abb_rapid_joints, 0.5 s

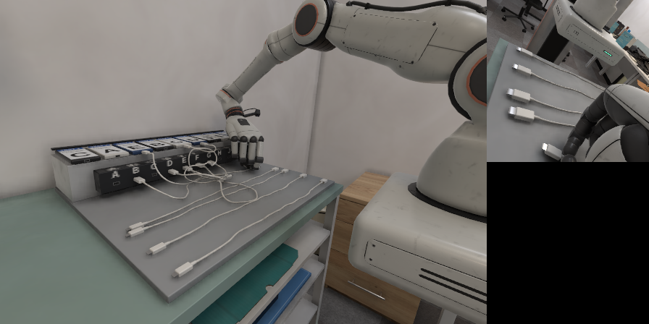R joints 14 63 57 -39 130 143, 590 -116 11, -11 6 -99, -90 42 13, 0, tips 23 57 153, 27 74 155, 9 63 90, -14 59 80, -31 59 73. Torso joints 507. Base. Camera 123 486 254, 62 -74 -27, -76 -65 5
MoveAbsJ [13.7,62.5,57.5,-39.0,130.2,142.6], vmax, fine, tool0;
g_MoveTo 0.0;
Set_thumb [23.0,57.0,153.4];
Set_index [26.7,74.4,155.1];
Set_middle [9.4,62.9,89.8];
Set_ring [-14.1,59.2,80.1];
Set_little [-30.8,59.2,72.6];
Set_torso [507.1];
Set_base [0.0,0.0,0.0];

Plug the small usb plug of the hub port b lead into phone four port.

MoveAbsJ [13.7,59.4,59.0,-40.9,133.1,140.9], vmax, fine, tool0;
g_MoveTo 0.4;
Set_thumb [25.0,65.1,150.7];
Set_index [27.7,67.4,152.3];
Set_middle [9.4,64.4,88.0];
Set_ring [-15.0,61.5,78.0];
Set_little [-30.8,60.0,71.8];
Set_base [0.1,0.0,0.0];
